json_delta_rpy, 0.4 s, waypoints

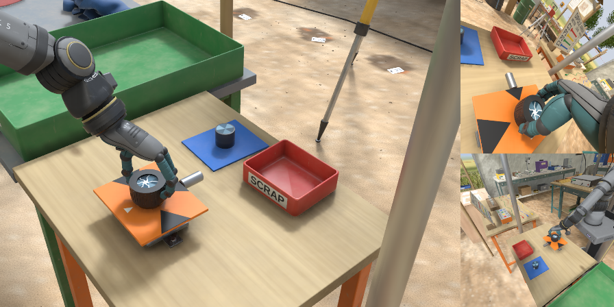R 467 93 76, 0 0 -100, 69 -72 0, 51, tips 13 6 105, 18 70 105, 3 69 105. Base. Camera 332 -520 616, 32 72 -61, 92 -40 1

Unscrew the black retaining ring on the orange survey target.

{"arm": {"position": {"x": -1.2, "y": 1.9, "z": -0.2}, "rotation": {"roll": 0.0, "pitch": 0.2, "yaw": 45.8}, "grip": 0.43, "thumb": {"thumb_x": 2.1, "thumb_y": 38.6, "thumb_z": -9.8}, "index": {"index_x": -1.2, "index_y": -22.4, "index_z": -3.7}, "middle": {"middle_x": 1.2, "middle_y": -12.6, "middle_z": -2.6}}, "base": {"forward": 0.0, "left": 0.1, "turn_left": 0.0}}
